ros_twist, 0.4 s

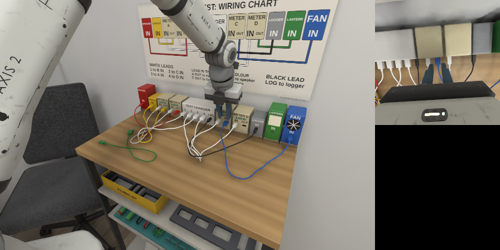R 461 -499 85, 20 -17 -96, -67 -74 0, 20. Base. Camera -108 -260 398, 85 -16 -50, -21 -98 -5

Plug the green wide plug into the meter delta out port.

twist: {linear: {x: 0.037, y: 0.140, z: 0.045}, angular: {x: 0.01, y: 0.01, z: 0.19}}
gripper: {position: 0.030}
cmd_vel: {linear: {x: 0.000, y: 0.000}, angular: {z: 0.000}}
